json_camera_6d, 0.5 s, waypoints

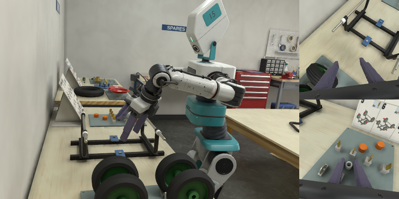R -205 120 1737, -63 74 -26, -58 -22 78, 31. L -70 124 962, -40 78 49, 51 -26 82, 70. Base. Camera 533, 8 -97 -22
{"right": {"position": [-0.205, 0.120, 1.737], "rotation": [-0.521, -0.640, -0.566, -0.580, -0.221, 0.784], "gripper": 0.031}, "left": {"position": [-0.070, 0.124, 0.962], "rotation": [-0.765, -0.574, 0.291, 0.508, -0.261, 0.821], "gripper": 0.070}, "base": [0.000, 0.000, 0.000]}

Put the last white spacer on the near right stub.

{"right": {"position": [-0.205, 0.120, 1.737], "rotation": [-0.521, -0.639, -0.566, -0.580, -0.221, 0.784], "gripper": 0.000}, "left": {"position": [-0.070, 0.124, 0.962], "rotation": [-0.765, -0.574, 0.291, 0.508, -0.261, 0.821], "gripper": 0.070}, "base": [0.000, 0.000, 0.000]}
